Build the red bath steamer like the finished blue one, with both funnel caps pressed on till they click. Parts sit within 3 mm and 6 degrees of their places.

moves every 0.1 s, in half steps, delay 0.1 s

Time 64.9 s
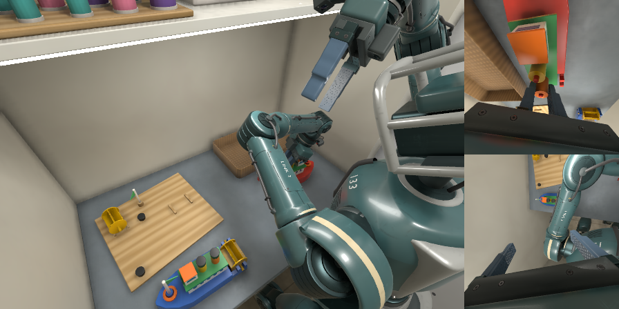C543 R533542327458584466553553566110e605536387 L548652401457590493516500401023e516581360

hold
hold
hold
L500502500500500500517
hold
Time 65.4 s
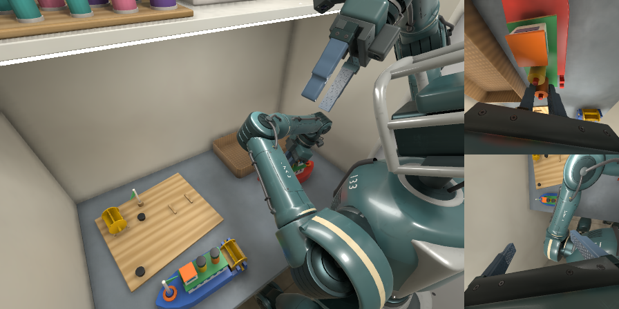C543 R533542327458584466553553566110e605536387 L548653401457590493516500401023e516581360

hold
hold
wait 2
L499486502
L499462502
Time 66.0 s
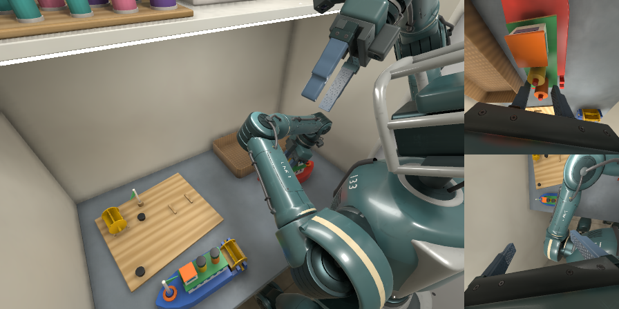C543 R533542327458584466553553566110e605536387 L548653401457590493516500401040e516582360

L493432499502496501500e495458485
L481408491504490501500e484444476
L455408482510476501500e461444463
L418432469516460500500e431454448
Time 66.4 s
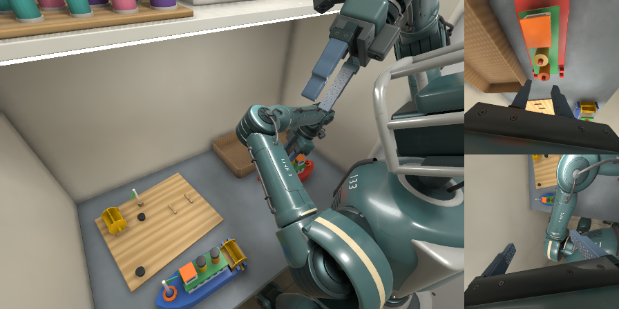C543 R533542327458584466553553566110e605536387 L546640400457590493519502402040e514574357

L391466461521448500500e410470435
L379494456524444500500e403486429
L379514456524446497500e404500424
L379526456521452494500e408508417
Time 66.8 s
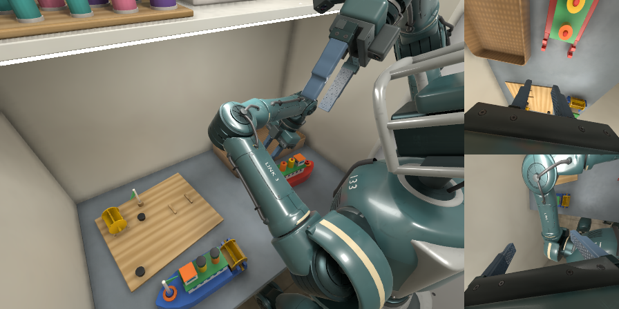C543 R533542327458584466553553566110e605536387 L526632393460591492550515415040e497567345

L379530456518458494500
L378532455518460494500
L378532455519462493500
L378532455518462492500e438530398
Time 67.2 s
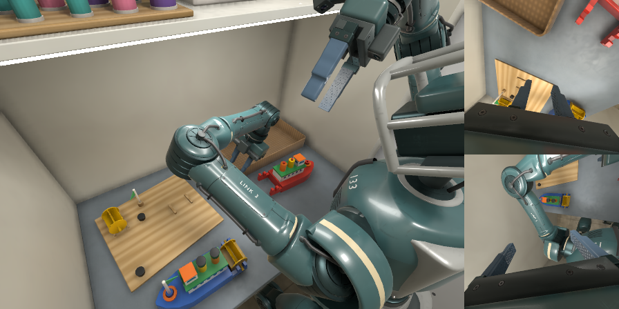C543 R533542327458584466553553566110e605536387 L501637383466594494575523438040e479571326

L378530457519464490500e449532397
L378530457519464490500e459534398
L379532456520464489500e468538400
L378532457519464487500e477540408
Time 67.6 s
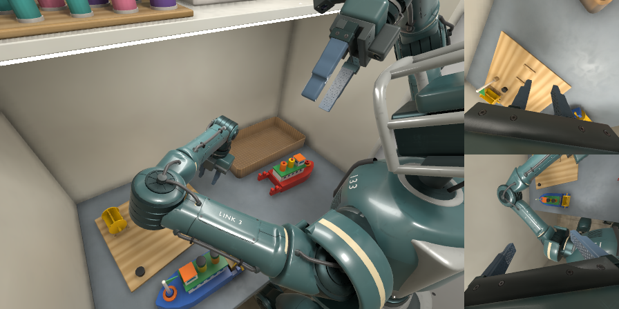C543 R533542327458584466553553566110e605536387 L475644374474596499590524464040e467578305

L378530457520464486500e484540415
L379530459520466486500e491538426
L379530459522466484500e495534435
L379530459522466484500e498532451
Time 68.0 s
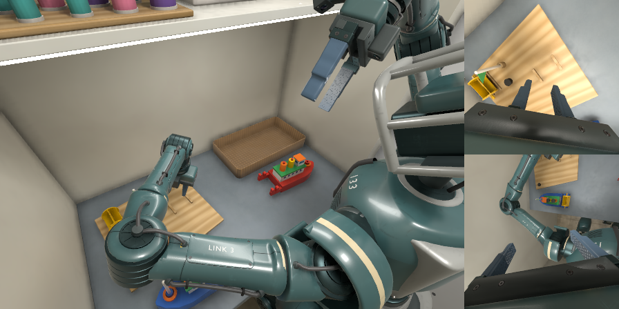C543 R533542327458584466553553566110e605536387 L450651365483598507598518492040e464586287

L387528462520468483500e499528467
L401528467520472483500e500524479
L428528477516476488500
L457530486511484491500
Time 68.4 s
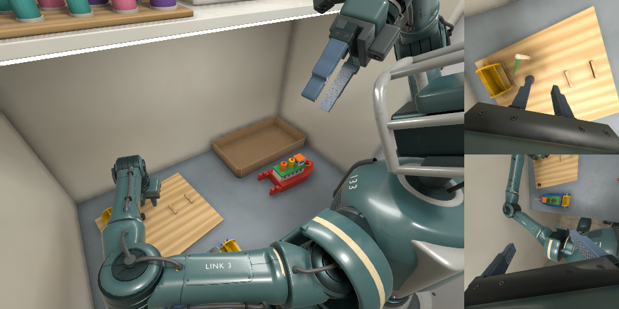C543 R533542327458584466553553566110e605536387 L427657356492598519599505516040e463592280

L481524494
L494514500503498500500
hold
hold
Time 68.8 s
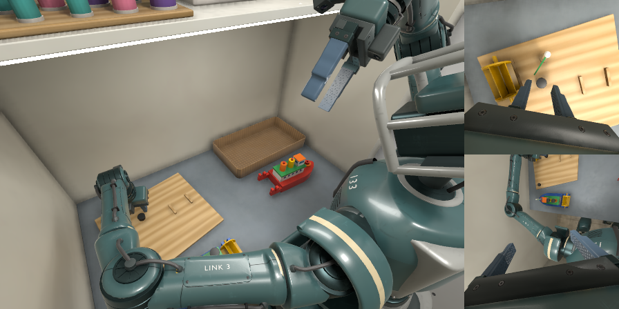C543 R533542327458584466553553566110e605536387 L421662354495597524597500524040e463594279

hold
L502514501498500499500
L500530503
L500542503498502499500
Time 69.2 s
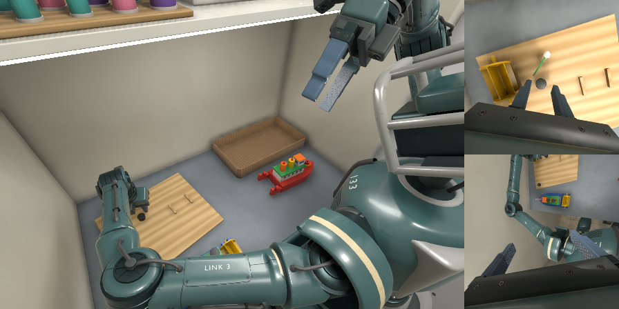C543 R533542327458584466553553566110e605536387 L421664355495597524597500524040e463595280

L502542501
L500534500
L500522500
L500510500
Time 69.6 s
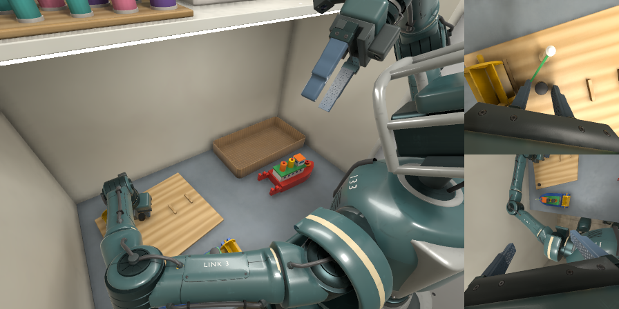C543 R533542327458584466553553566110e605536387 L421671355495597523597499523040e463597282

hold
hold
L500500500500500500493
hold
L500500500500500500493
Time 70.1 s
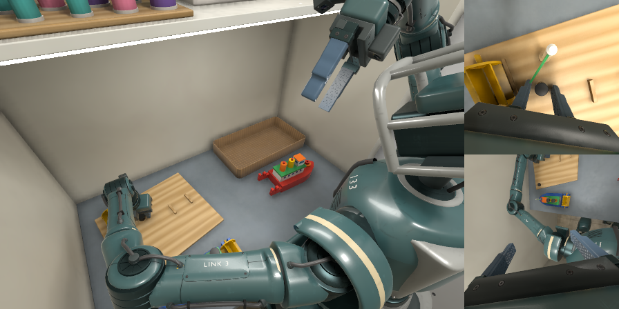C543 R533542327458584466553553566110e605536387 L421672355495597523597500523035e463598282

hold
L500500500500500500493
hold
L500500500500500500493
